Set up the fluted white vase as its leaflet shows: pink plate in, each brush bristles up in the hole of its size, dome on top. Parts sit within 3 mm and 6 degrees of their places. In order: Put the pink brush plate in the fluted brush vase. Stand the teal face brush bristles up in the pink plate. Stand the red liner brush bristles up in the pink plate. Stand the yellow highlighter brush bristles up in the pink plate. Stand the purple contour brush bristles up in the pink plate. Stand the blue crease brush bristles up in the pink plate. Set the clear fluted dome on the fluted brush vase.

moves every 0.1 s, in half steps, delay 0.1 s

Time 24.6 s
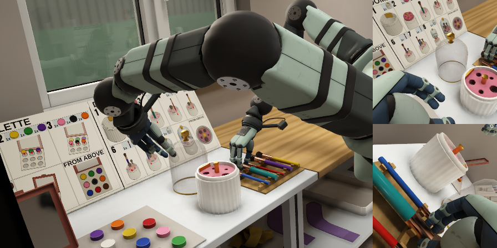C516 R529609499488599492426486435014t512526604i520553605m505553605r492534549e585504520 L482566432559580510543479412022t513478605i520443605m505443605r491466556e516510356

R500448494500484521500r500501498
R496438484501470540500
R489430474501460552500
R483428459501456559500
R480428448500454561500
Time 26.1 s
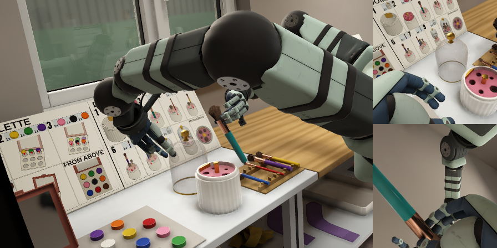C516 R514560461428521434562476425014t512526604i520553605m505553605r492536547e580518526 L482566432559580510543479412022t513478605i520443605m505443605r491466556e516510356

R497496474501462552500e463572505
R500508485500474535500e470558501
R502516494499486518500
R504510499
hold
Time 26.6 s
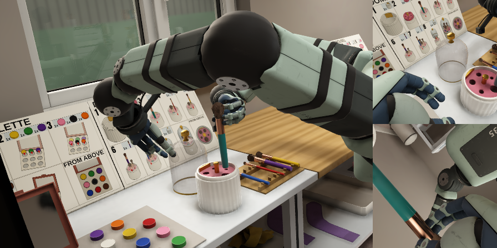C516 R514561456444500417583501444014t512526604i520553605m505553605r492536547e573529526 L482566432559580510543479412022t513478605i520443605m505443605r491466556e516510356

R504500501502500501500
hold
hold
R502504499
R502508499502500501500
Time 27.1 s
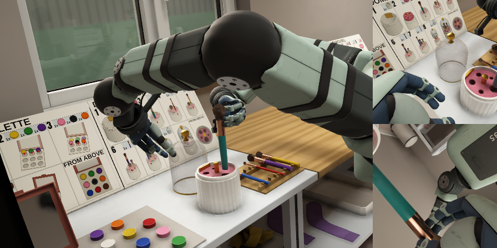C516 R514561456444500417583501444014t512526604i520553605m505553605r492536547e573529526 L482566432559580510543479412022t513478605i520443605m505443605r491466556e516510356

R504510499504500501500
R504508499
R505510497
R504512499502500501500
R504510499
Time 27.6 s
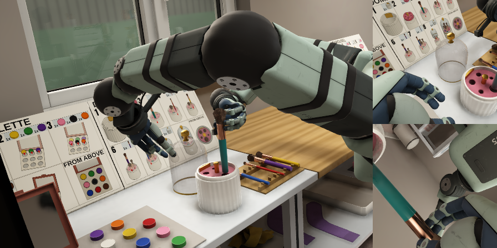C516 R514564456444501417583503444014t512526604i520553605m505553605r492536547e573529525 L482566432559580510543479412022t513478605i520443605m505443605r491466556e516510356

R502510499
R502510499
R502508501
hold
hold
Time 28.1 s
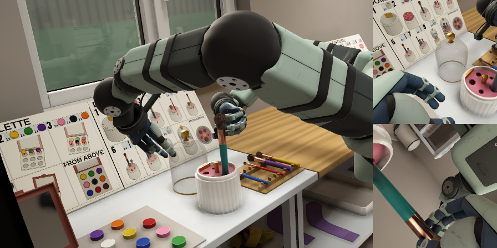C516 R514567456444502417583503444014t512526604i520553605m505553605r492536547e572530525 L482566432559580510543479412022t513478605i520443605m505443605r491466556e516510356

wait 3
R504498499
hold
hold
R502502499
R502520499
R504540501
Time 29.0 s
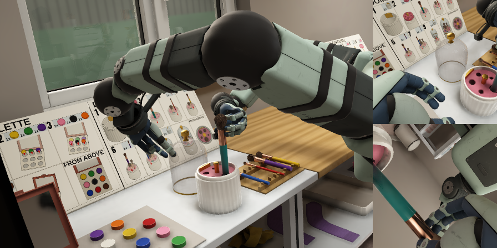C516 R514568455444502417583503444014t512526604i520553605m505553605r492536547e572531525 L482565432559580510543479412022t513478605i520443605m505443605r491466556e516510356

R504554501498502501500
R502556501
R502552501
R504544501
R504532501
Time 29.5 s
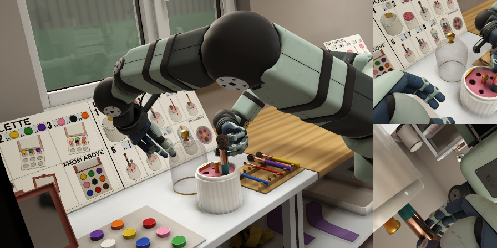C516 R514582456443501418582503443014t512526604i520553605m505553605r492536547e569540524 L482566432559580510543479412022t513478605i520443605m505443605r491466556e516510356

R502520499
R502508499t502523491m500490496r500501500
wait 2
Rt501512496i499494498m500495498
Rt501500500i500499500m499500500r500499500
Rt500499500i500501500
